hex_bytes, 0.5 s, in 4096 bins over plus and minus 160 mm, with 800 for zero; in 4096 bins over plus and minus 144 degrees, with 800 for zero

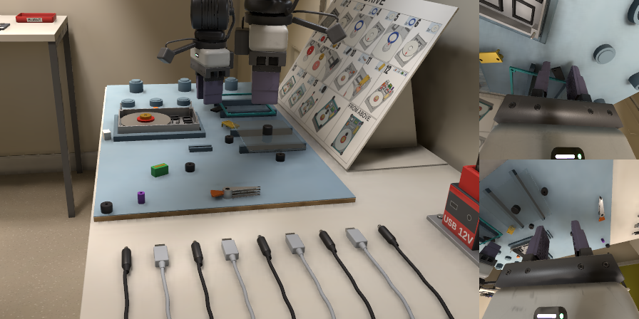R 45 211 750, 0 100 0, -2 0 -100, 41. L -54 302 1028, 0 100 0, -41 0 91, 31. Base. Camera 347, 1 40 92, 100 -3 0

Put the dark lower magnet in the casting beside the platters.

8008008008008008009157FF81985D7FF800830AC4800800800
